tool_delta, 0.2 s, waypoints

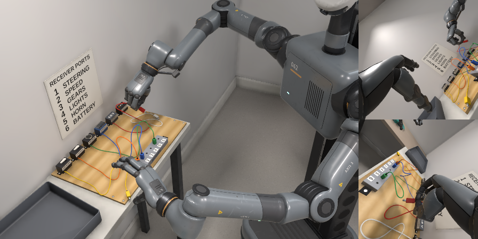R -198 816 1106, -28 96 4, -54 -13 -83, 0, tips 18 36 108, 24 49 109, 6 44 66, -13 42 59. L -172 778 709, -75 50 44, 24 82 -52, 96, tips 17 13 122, 29 -106 123, 6 -107 125, -18 -107 121. Camera 929, -3 62 78, 100 5 0

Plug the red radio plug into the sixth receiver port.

R515522469491483501500t500504499i500497498m500500501r500500501 L500500500
